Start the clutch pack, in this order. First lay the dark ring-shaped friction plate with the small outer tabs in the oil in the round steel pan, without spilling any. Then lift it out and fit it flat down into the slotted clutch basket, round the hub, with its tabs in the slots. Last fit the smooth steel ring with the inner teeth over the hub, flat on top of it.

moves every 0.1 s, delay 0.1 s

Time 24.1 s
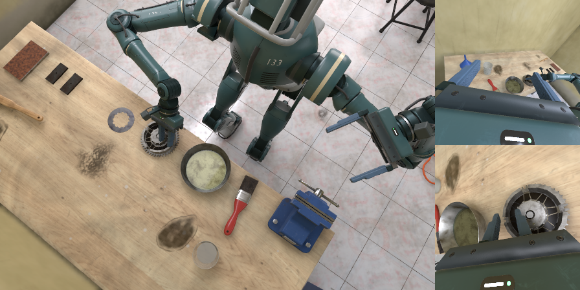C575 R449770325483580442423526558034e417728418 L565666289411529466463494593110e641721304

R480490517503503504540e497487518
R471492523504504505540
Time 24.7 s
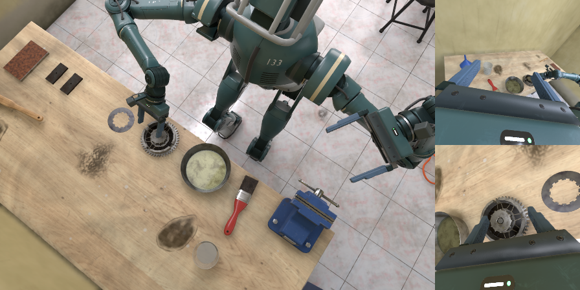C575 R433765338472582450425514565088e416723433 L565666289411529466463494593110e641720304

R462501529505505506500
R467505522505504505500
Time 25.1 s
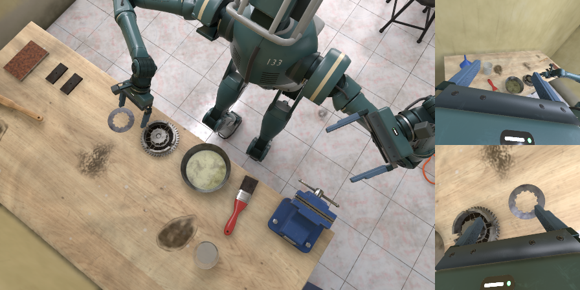C575 R417766350462583459429503570110e418721445 L565666289411529466463494593110e641720304

R489509501501501501500
R495507499
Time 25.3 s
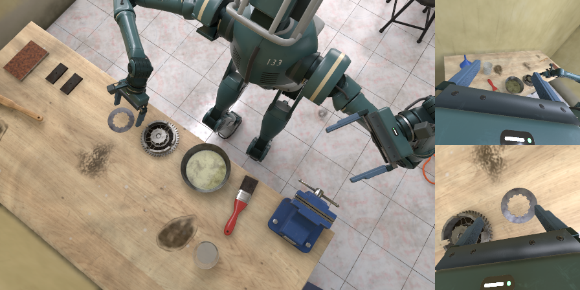C575 R412768352460583461430500571110e418722446 L565666289411529466463494593110e641720304

R499504498
hold
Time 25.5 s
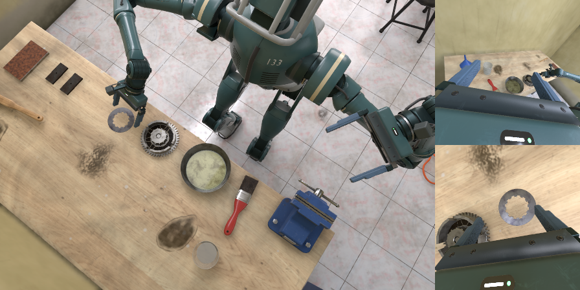C575 R411769352460583461430500572110e418722446 L565666289411529466463494593110e641720304

hold
R500500500
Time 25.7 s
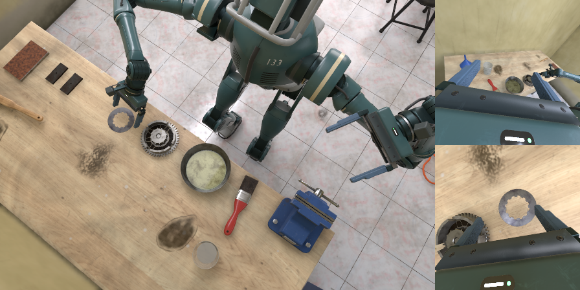C575 R411770352460583461430500572110e418722446 L565666289411529466463494593110e641720304

hold
R497502500
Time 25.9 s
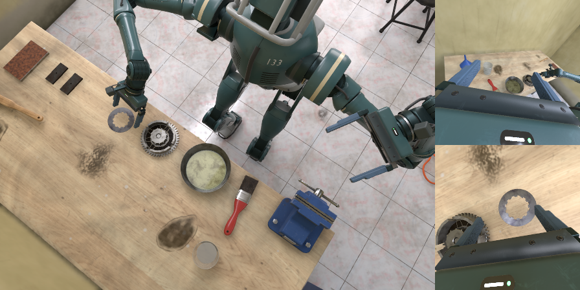C575 R411770352460583461430500572110e418722446 L565666289411529466463494593110e641720305

R494505500
R489510500
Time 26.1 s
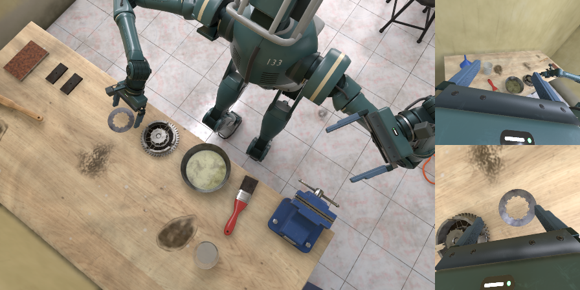C575 R411770352460583461430500572110e418722446 L566666289411529466463494593110e641720305

R486514499
R484516499e500500501
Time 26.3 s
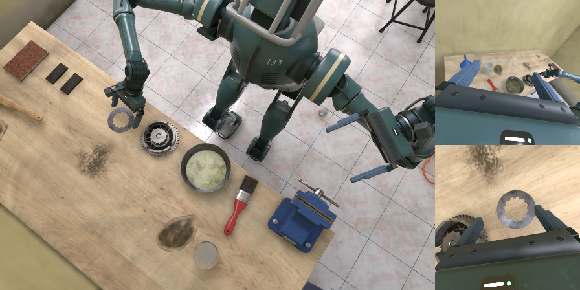C575 R409772352460583461430500572110e418723446 L566666289411529466463494593110e641720305

R485517499499499500500
R489515498
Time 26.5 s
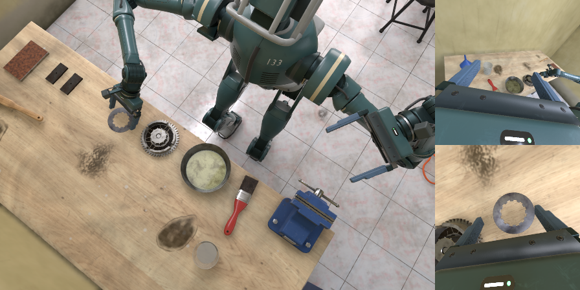C575 R405776351460583461430500572110e418723446 L565666289411529466463494593110e641720304

R494514499
R497509499
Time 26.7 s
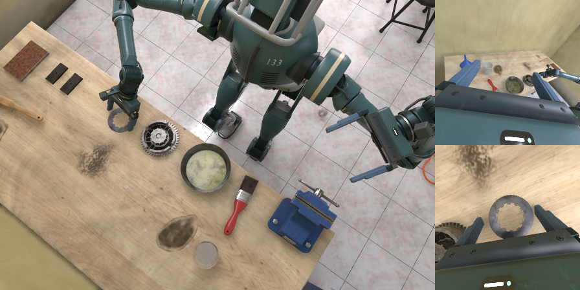C575 R403779351460583460430500571110e418723447 L565666289411529466463494593110e640721304

R499505499
hold
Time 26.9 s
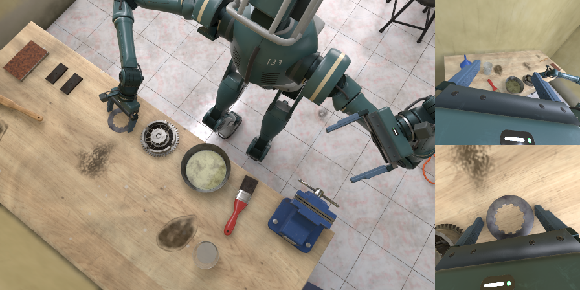C575 R402781351460583460430500571110e418724446 L566666289411529466463494593110e640721304

R499504499
R499504499500500499489
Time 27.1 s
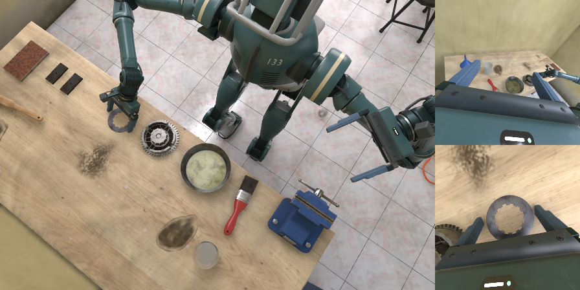C575 R402781351459583461430499571110e418724446 L566666289411529466463494593110e640721304

hold
hold
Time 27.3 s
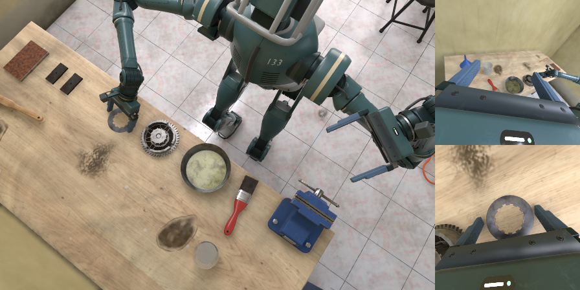C575 R402781351459583461430499571108e418724446 L566666289411529466463494593110e640721304

hold
hold
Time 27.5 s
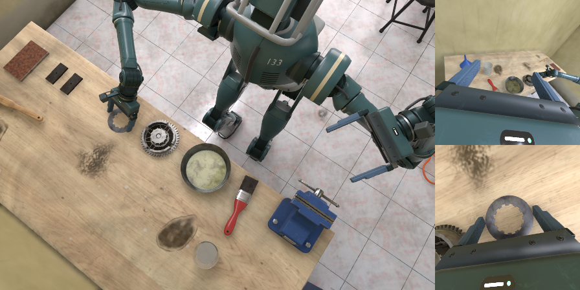C575 R402781351459583461430499571103e418724446 L566666289411529466463494593110e640721304

R501504499500500499495
hold
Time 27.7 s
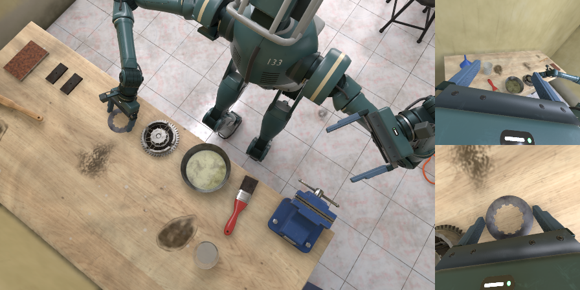C575 R402781351459583461430499571103e418724446 L566666289411529466463494593110e640721304

hold
hold
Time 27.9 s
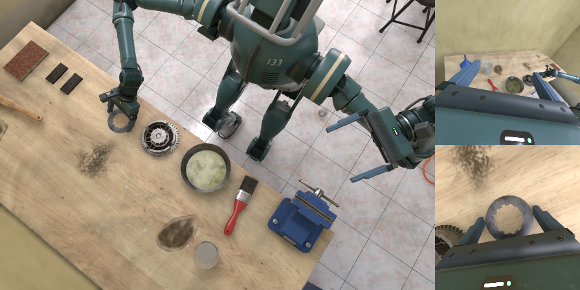C575 R402781351459582461430499571102e418724446 L566666289411529466463494593110e640721304

R500501500
R501496500
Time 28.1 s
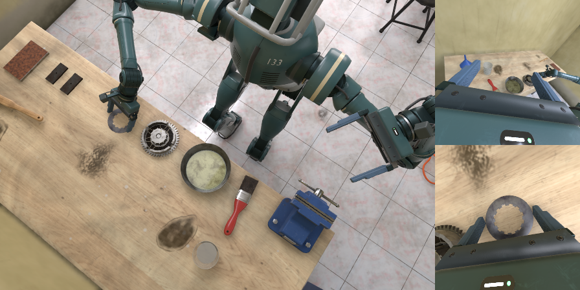C575 R402781351459582461430499571102e418724446 L566666289411529466463494593110e640721304

R503487499500498499500
R507477496500496500500
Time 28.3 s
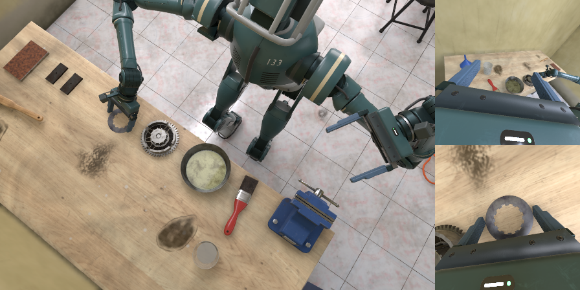C575 R402781351460583461430500571102e418724446 L565666289411529466463494593110e640721304

R512469494500493501500
R518465491500490501500
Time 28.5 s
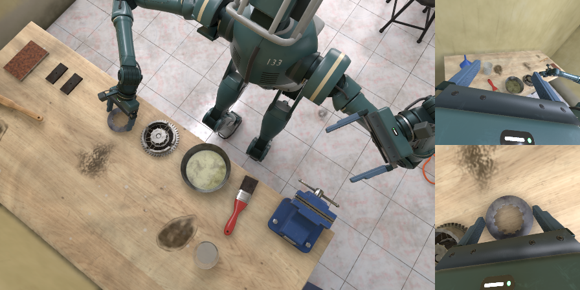C575 R403776350461583460428500569102e418723446 L565666289411529466463494593110e640720304

R522465489500487500500
R526469487500485500500
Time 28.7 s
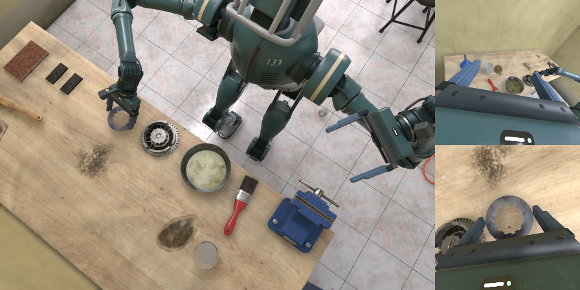C575 R407769348463583457423499564102e418721446 L565666289411529466463494593110e640720304

R528477485500484500500
R529485485500484500500e497494490
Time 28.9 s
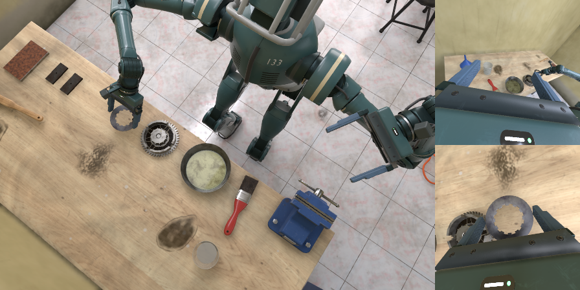C575 R412762345469583453417500556102e418720445 L565666289411529466463494593110e640720304

R530493485500483500500e497495491
R531499485500483500500
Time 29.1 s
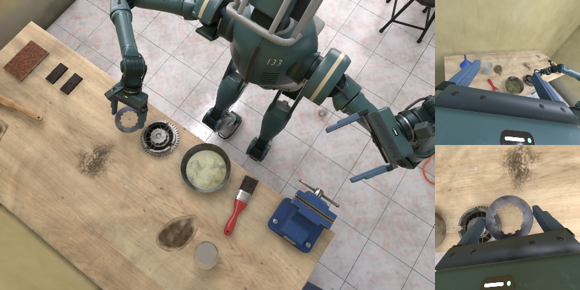C575 R418758342474583450411500545102e417719442 L565666289411529466463494593110e640721304

R531504485500483500500
R530507485499483500500
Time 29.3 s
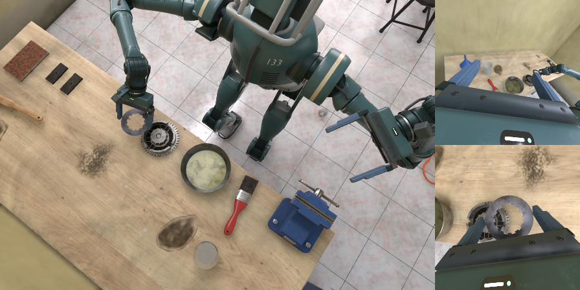C575 R425758339481583447406499534102e417718440 L565666289411529466463494593110e640721304

R530512486499483500500
R528515488500484500500
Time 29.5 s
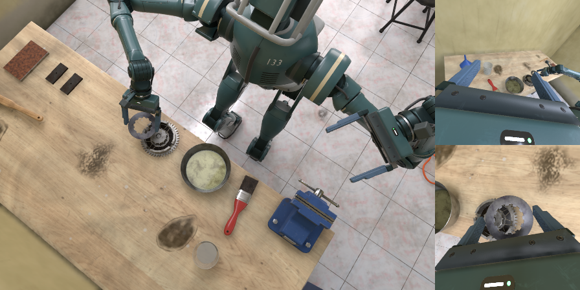C575 R431759336487582445402499522102e416719437 L565666289411529466463494593110e640720304

R523517490500487500500
R517516492500491499500
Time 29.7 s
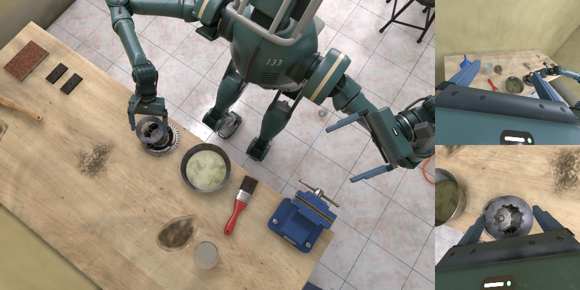C575 R437762333494582444400499510102e416721434 L565666289411529466463494593110e640720304

R510512495500495499500
R504508498500497500500
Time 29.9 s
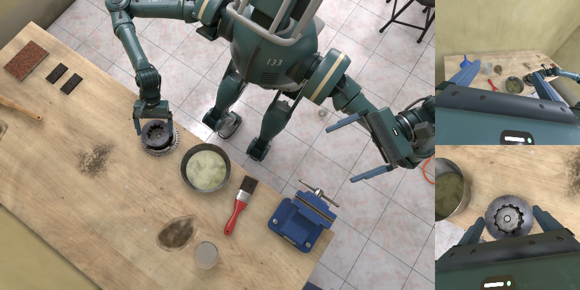C575 R441766331498582443400500502102e416722432 L565666289411529466463494593110e640720304

hold
R501501500
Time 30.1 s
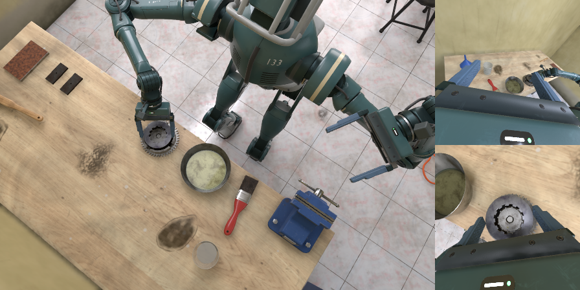C575 R442768331500582443400500500102e416723431 L565666289411529466463494593110e640720304

hold
R500500500
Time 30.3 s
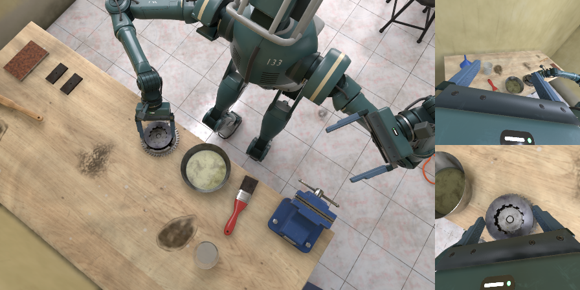C575 R442768331500582443400499500102e416723431 L565666289411529466463494593110e640720304

hold
R499502500
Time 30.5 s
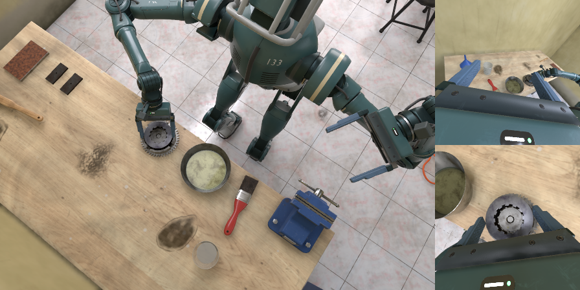C575 R443768331500582443400499500102e416723431 L565666289411529466463494593110e640720304

R499505500
R499507501
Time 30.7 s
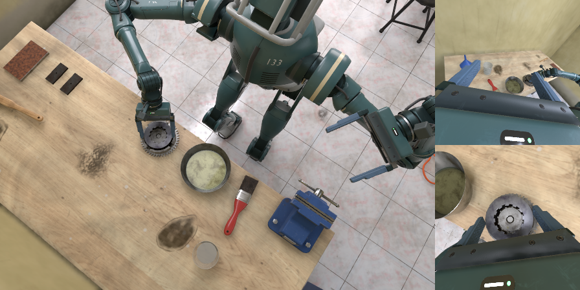C575 R442768331500582443400499500102e416723431 L565666289411529466463494593110e640720304

R499508501
R499506501
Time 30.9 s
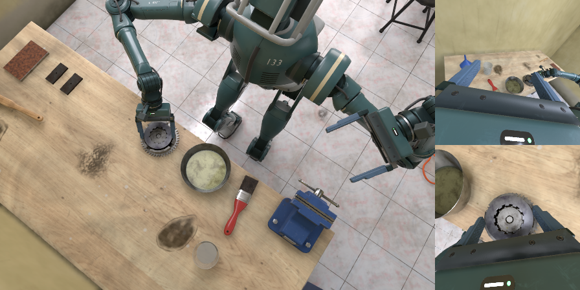C575 R442770331500582443400499500102e416724431 L565666289411529466463494593110e640721304

R499504500
R500502500
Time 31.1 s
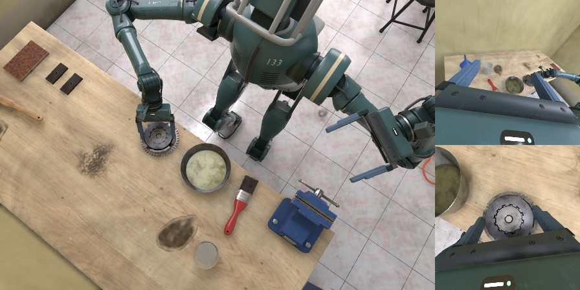C575 R442772331500582443400499500102e416724432 L565666289411529466463494593110e640721304

hold
hold
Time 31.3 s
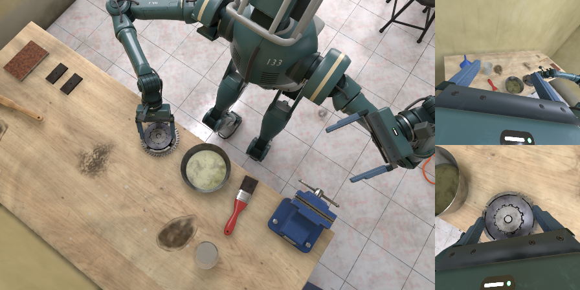C575 R442772331500582443400499500102e416725432 L565666289411529466463494593110e640721304

hold
R500500500500500500510
